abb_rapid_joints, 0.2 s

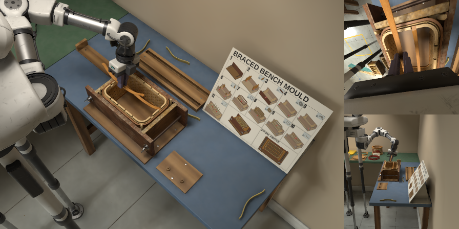R joints -82 107 94 129 -114 -85 -145, 539 105 174, -25 -5 -97, 94 21 -26, 10. Torso joints 686. Base. Camera 219 -701 1264, 30 45 -84, 82 -57 -1
MoveAbsJ [-82.3,107.5,94.3,128.8,-113.6,-84.6,-144.8], vmax, fine, tool0;
g_MoveTo 10.2;
Set_torso [685.7];
Set_base [0.0,0.0,0.0];

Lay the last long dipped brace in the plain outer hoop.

MoveAbsJ [-76.1,106.6,96.6,131.1,-113.3,-81.9,-152.3], vmax, fine, tool0;
g_MoveTo 0.2;
